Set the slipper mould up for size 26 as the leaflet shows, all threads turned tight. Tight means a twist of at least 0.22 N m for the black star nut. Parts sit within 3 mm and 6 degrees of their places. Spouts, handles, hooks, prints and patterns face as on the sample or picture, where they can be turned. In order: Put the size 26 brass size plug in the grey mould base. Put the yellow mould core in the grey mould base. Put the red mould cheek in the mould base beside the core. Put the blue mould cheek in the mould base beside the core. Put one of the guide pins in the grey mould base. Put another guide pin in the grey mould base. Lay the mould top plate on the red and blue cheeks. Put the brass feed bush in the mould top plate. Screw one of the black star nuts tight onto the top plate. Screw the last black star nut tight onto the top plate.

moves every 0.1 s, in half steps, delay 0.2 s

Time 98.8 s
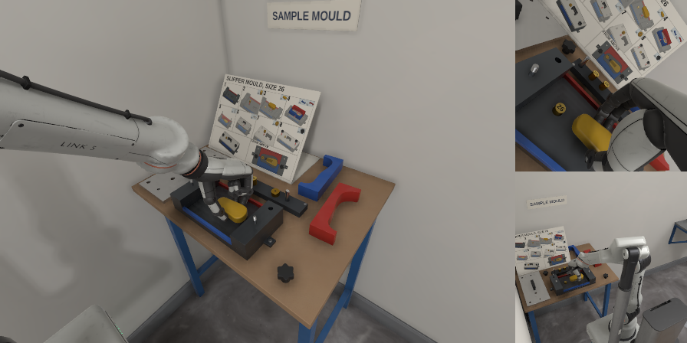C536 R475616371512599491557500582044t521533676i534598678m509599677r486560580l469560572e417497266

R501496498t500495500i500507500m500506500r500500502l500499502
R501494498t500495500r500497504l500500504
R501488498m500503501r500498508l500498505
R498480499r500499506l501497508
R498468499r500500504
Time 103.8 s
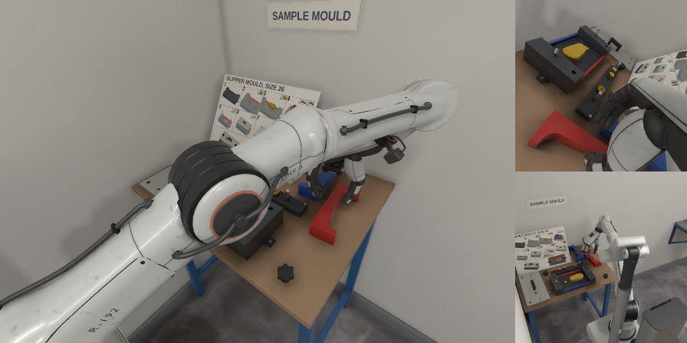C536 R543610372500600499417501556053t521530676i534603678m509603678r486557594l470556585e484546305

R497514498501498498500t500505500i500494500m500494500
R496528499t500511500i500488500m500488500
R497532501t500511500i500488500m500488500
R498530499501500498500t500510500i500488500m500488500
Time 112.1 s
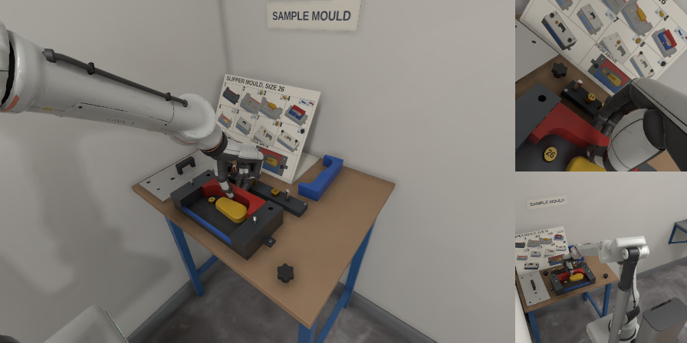C536 R478613387497600495561506579023t521541677i534586678m509585678r486561579l469559572e423499279

R502492501t500500499i500504500m500504500
R503488502t500495500i500509500m500511500r500498505l501498503
R503482502t500493500i500510500m500511500l501496505
R503474499r500497509l501498507
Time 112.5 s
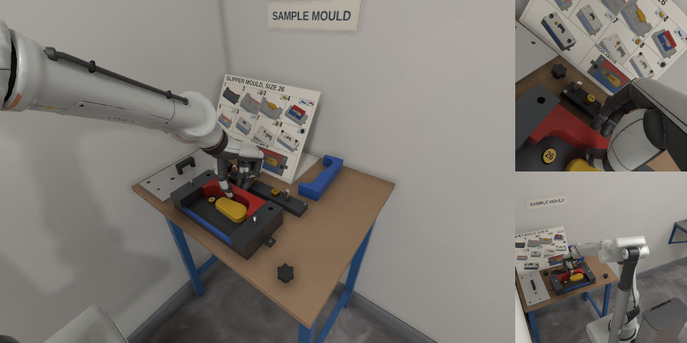C536 R478612388497600494561506579030t521537676i534589678m509587678r486561579l469559572e424499279

R505470496500502500500t500499500r500499506l500499505
R520474494502512501500t500502500r500500505l501500503
R539480495503524502500r500500503l501500502
R558490492507534504500t500502500r500500503l501500502
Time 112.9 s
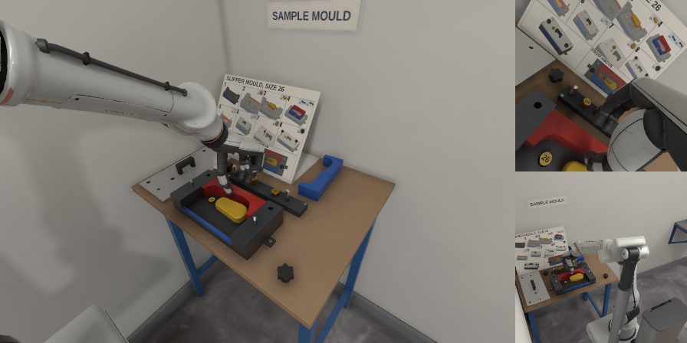C536 R479608388497600494561506579047t521530676i534599678m509599678r486558587l469556579e423498278

R571498489508542505500r500500503l500500503
R584504488509550504500r500499502
R594506488512558503500r500499502l501500502
R603504493513564502500l501500501
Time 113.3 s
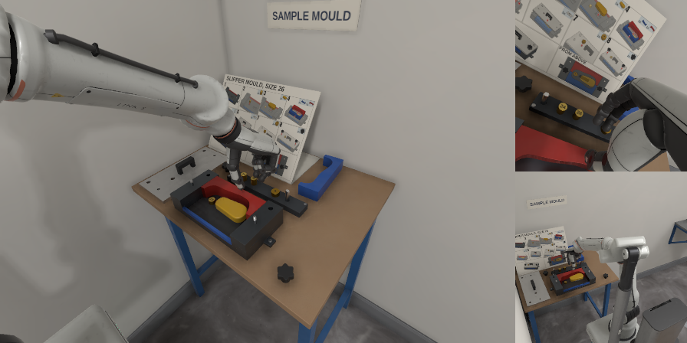C536 R491605387493600500578505562045t521533676i534599678m509599678r486558592l470556583e425499279

R606504502514568500500
R603506517515572495500
R597506527516572494500
R587506538514568493500
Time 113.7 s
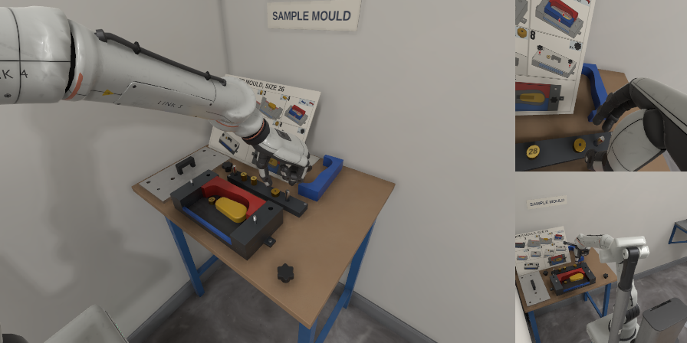C536 R513606387493599514598504520044t521533676i534599678m509599678r486557594l470556584e432502287

R578506542511564490500
R566504541509556489500
R554504535508546491500
R542504527507538493500
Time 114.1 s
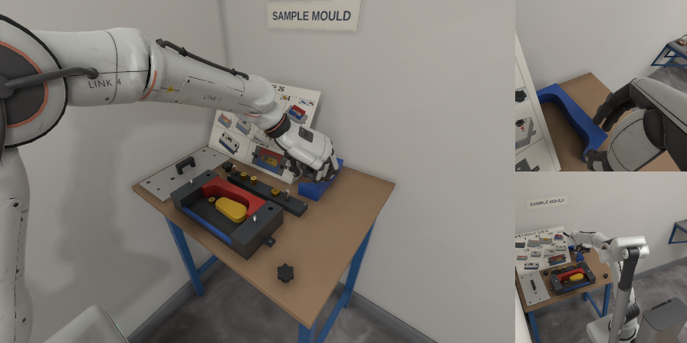C536 R531607393504597524597502475044t521534676i534599678m509599678r486557594l470556584e442510303

R533506522504528493500
R520512513503518495500
R510518507502508497500
hold
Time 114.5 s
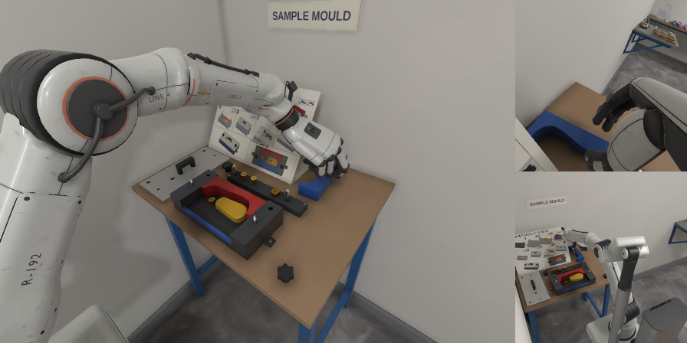C536 R543608400517595526583500445044t521534676i534599678m509599678r486557594l470556584e448521315

hold
R499498497
hold
hold
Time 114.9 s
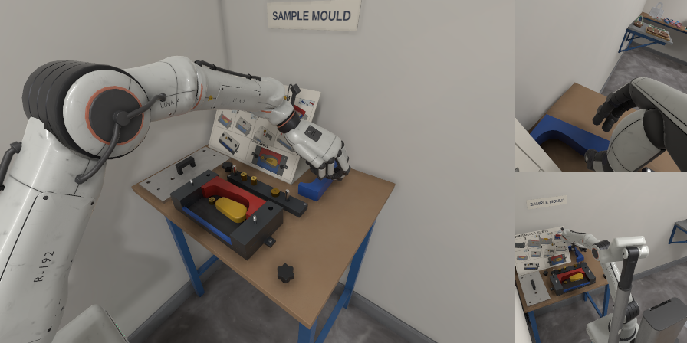C536 R545611402521594526580499440044t521534676i534599678m509599678r486557594l470556584e449523317

hold
R498508499
R498518499
R498526499503500499500
R500530500
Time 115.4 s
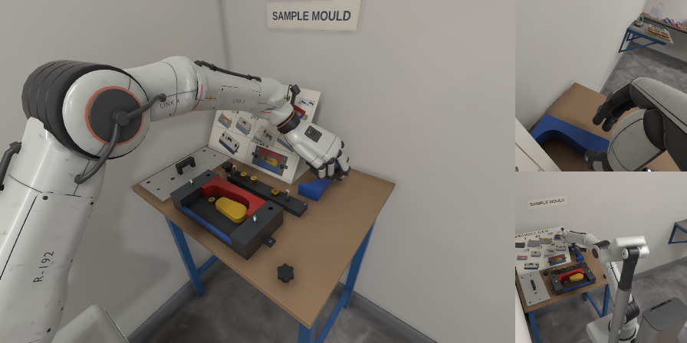C536 R545612402521594526580499440044t521534676i534599678m509599678r486557594l470556584e449523317

R500526500
R499518497
R499506497
hold
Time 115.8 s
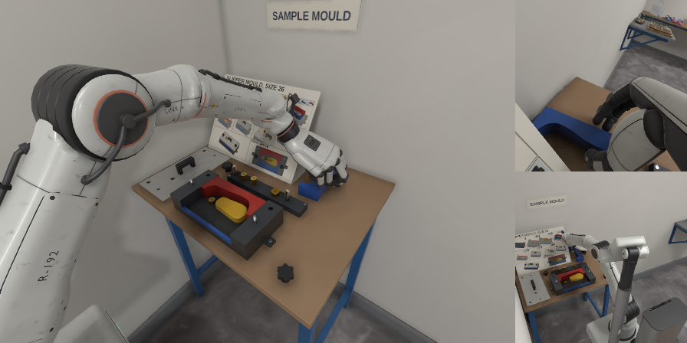C536 R545618403521594527580500440044t521534676i534599678m509599678r486557594l470556584e450525319

hold
Rt500502500i500497500m500497500
Rt500507500i500491500m500492500
Rt500511500i500488500m500488500
Rt500510500i500488500m500488500
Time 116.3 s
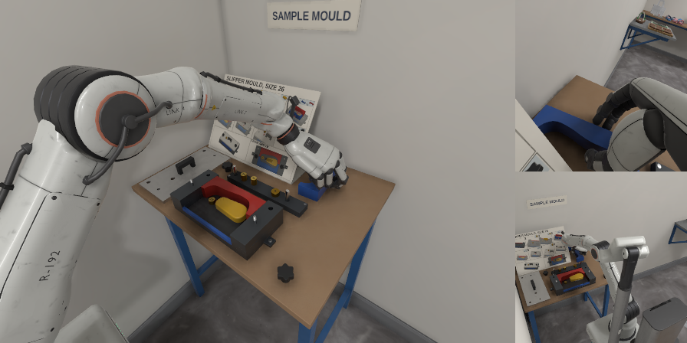C536 R545619402521594527580499440044t521534676i534599678m509599678r486557594l470556584e450525319

Rt500502500i499498499m500499499
Rt501510497i498495498m500496497r500500498l500500499
Rt502523493i498490496m500491495r500500496l500500496
Rt503530490i498484495m499485494r500500496l501500496
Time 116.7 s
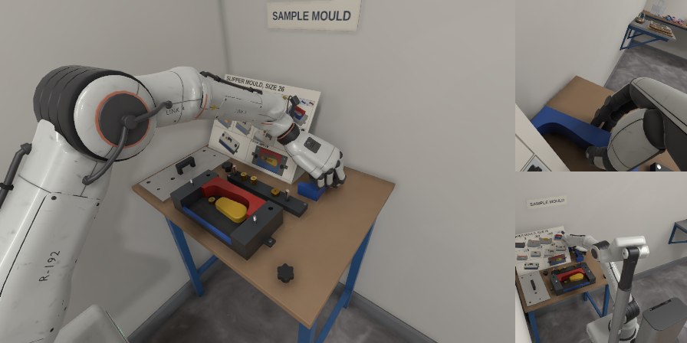C536 R545619402521594527580500440030t521539677i534590679m509590679r486557594l470556584e450525319

R499498497r500500496l501501496
R505498489t503530490i498483495m499485494r500500496l501501496
R509498479r500500496
R514498471r500501496l500501497
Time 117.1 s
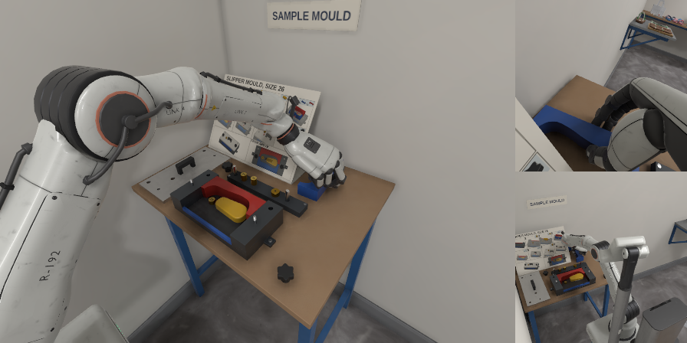C536 R545620403521594527580500440028t521541676i534591678m509591678r486557590l470556581e450525319

R516498468r500501496l500501497
R516498468
R515498469r500501496l500501497
R515498469
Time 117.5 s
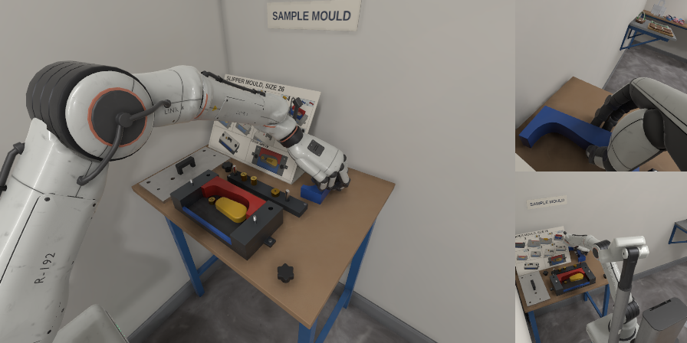C536 R547620398521594528580500440028t521541676i534590678m509590678r486558584l470558576e451523316

R518498469
R518498469i497485495r499502499l500501499
R516498468
R516498468
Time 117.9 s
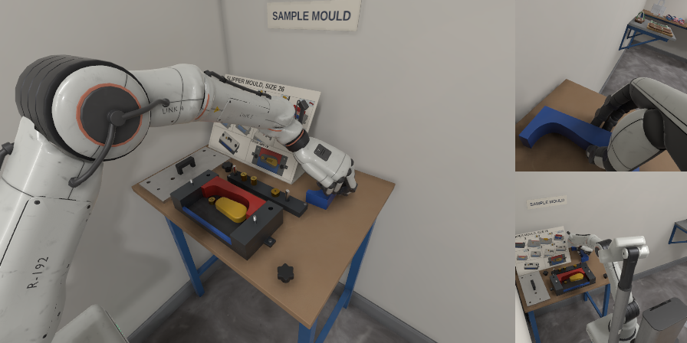C536 R550620393521594528580500440028t521541676i534589678m509590678r486558581l469559573e451521313

R515498469r500502499
R513498473
R512498474
R508498484
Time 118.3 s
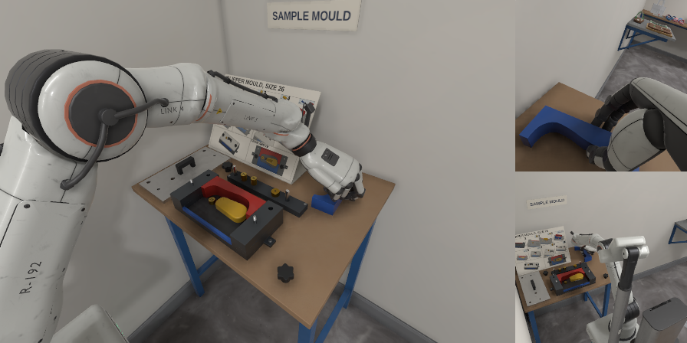C536 R553619388521594528580500440028t521541676i534590678m509590678r486560580l469560572e452519310

hold
hold
hold
Rt502524493i498488497m499489496
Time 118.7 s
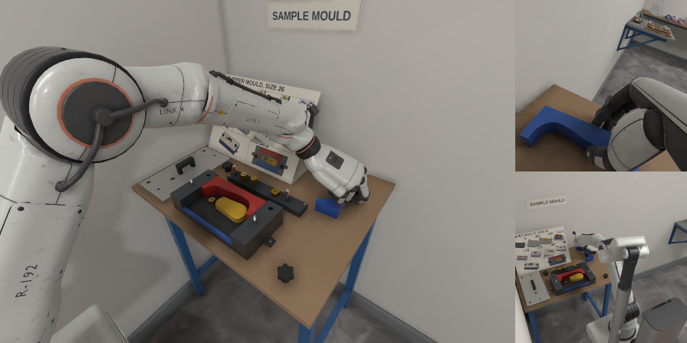C536 R555620384521594528580500440028t521541676i534590678m509590678r486561579l469560572e452518309

R499500497t501508498i499496499m500496499
Rt500499500i500501500m500501500
R499498497t500499500i500501500
Rt500499500i500502500m500502500
R498496499t500498500i500502500m500502500
Rt500495500i500506500m500506500r500499502l500499502
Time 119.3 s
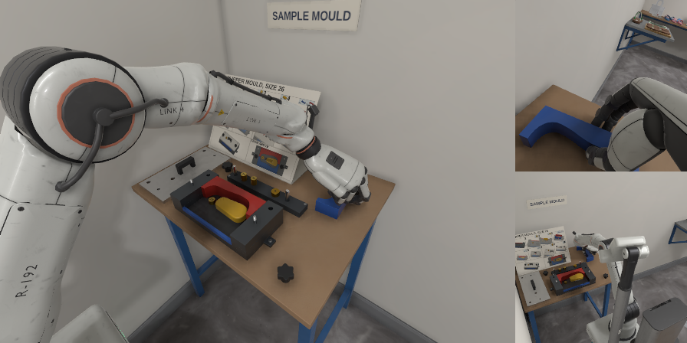C536 R555619384521594527580500440032t521538677i534592678m509592678r486561579l469560572e452518309

R500492500t500490500i500511500m500511500r500500505
R501482498t500490500i500512500m500512500r500497508l501497507
R501468498r500498504l501499504
R502454501495500504500r500496506l501498507
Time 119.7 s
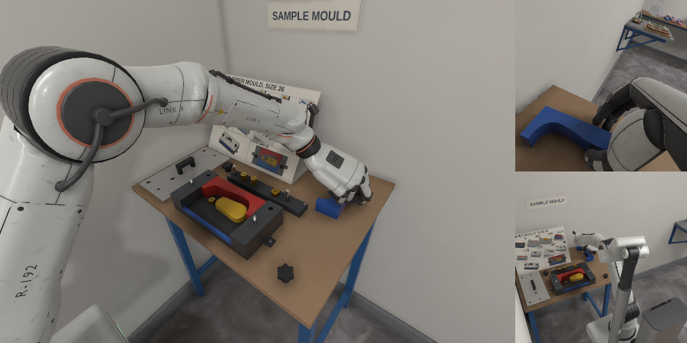C536 R555619384521594527580499440049t521531677i534601678m509601678r486561583l468558574e452518309

R504448505490500508500r500497505l501499506
R507460512481502514500
R511478517474504519500r500500503
R511492519472504520500r500501502l500500501
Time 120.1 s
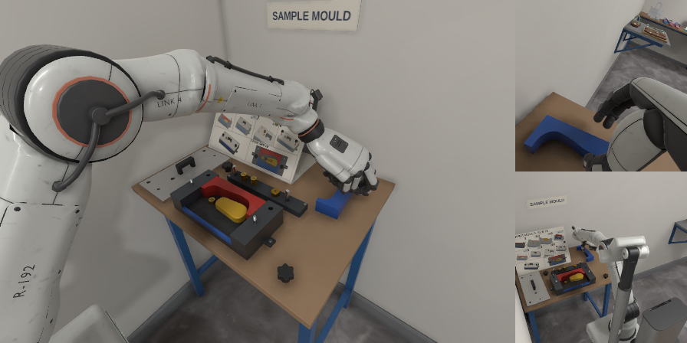C536 R556609384517596522580499440059t521526677i534606678m509606678r486556591l470556583e452518309

R509498515475504520500
R505506510483502515500r500501501
R503516507490500508500
R502516501495500504500
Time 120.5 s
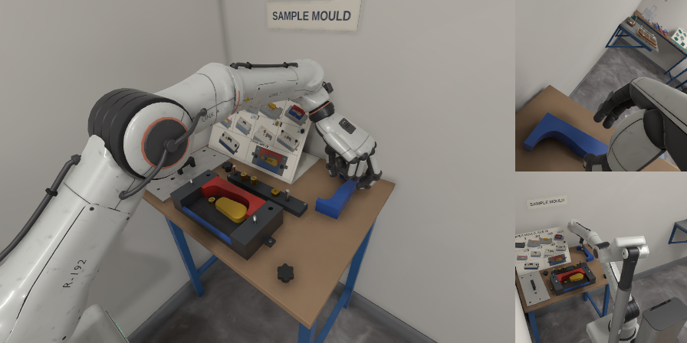C536 R557607387503600503578499437059t521526677i534606678m509606678r486557593l469556584e460533320

hold
hold
hold
hold
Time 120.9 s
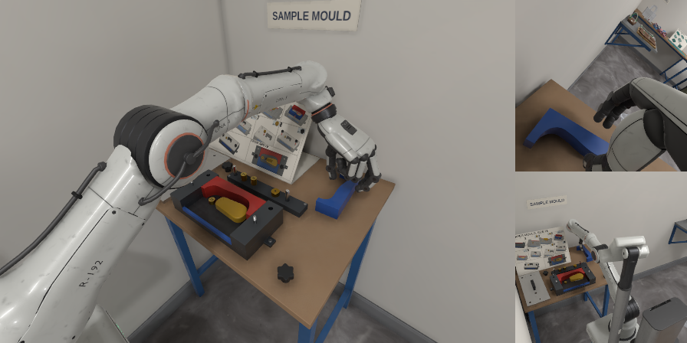C536 R557610387500600499578500437059t521526677i534606678m509606678r486557594l469556584e463540324

R501514498t500506500i500493500m500494500
R501528498500502500500t500511500i500487500m500489500
R501532498t500512500i500487500m500488500
R499526497t500511500i500486500m500488500
R499518497t500510500i500493500m500488500
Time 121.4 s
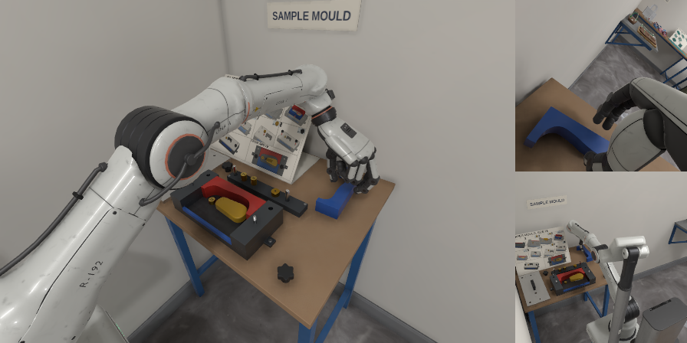C536 R558613387500600500578500437047t521532677i534599679m509600678r486557594l469556584e464541324

R499510497t500510500i500498499m500499500
R498504499t501505498i499494498m500497498
Rt502516495i498489497m499492496r500501496l501500497
Rt503526491i497483495m499485494r500500496l501501496
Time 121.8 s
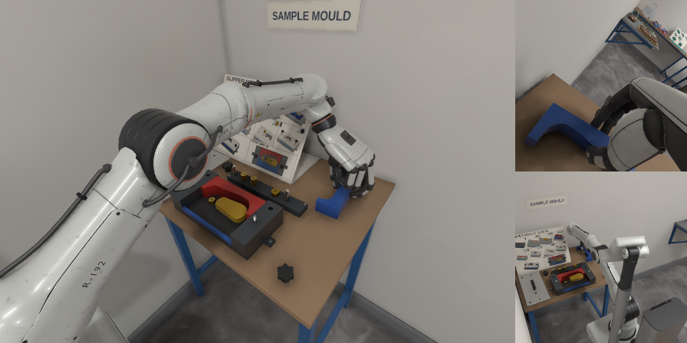C536 R558617387500600500577500437029t521540678i534590679m509591679r486557594l469556584e464541324

Rt503530490i497483495m499485494r500500496
Rt503531490i497482495m499484494r499500496l501501496
Rr499500496
Rr500501496l501501497
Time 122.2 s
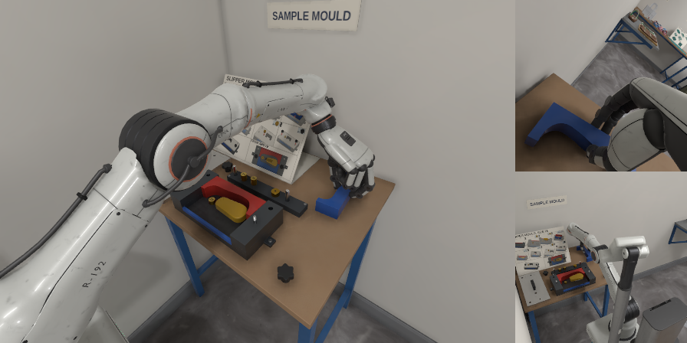C536 R558618387500600500577500437027t521541676i534589678m509590678r486557590l470557581e464542325

Ri498482494m500485494r500501496l500501497
hold
Rr500501496l500501497
hold
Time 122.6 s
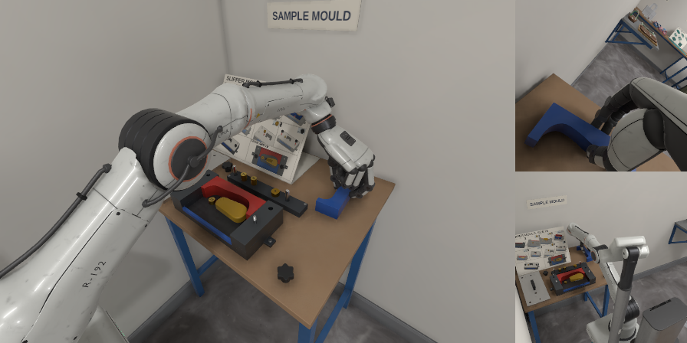C536 R558618387500600500577499437027t521541677i534588679m509590678r486558585l470558577e464542324

Rt503531489r499501497l500501497
R498490499r499502498
R498476499
R497454498
